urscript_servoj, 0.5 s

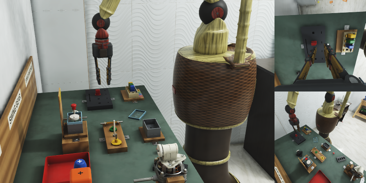R joints 3 18 37 96 0 28 -97, 545 -22 100, 0 0 -100, -100 -7 0, 30. Torso joints 266. Camera 558 1353 605, -12 -92 -38, -99 13 0
servoj([0.0454, 0.3123, 0.6540, 1.6749, 0.0018, 0.4962, -1.6903])
rq_move(197)
set_torso([0.266])

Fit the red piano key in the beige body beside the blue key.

servoj([0.0456, 0.4330, 0.6564, 1.5699, 0.0022, 0.4704, -1.6908])
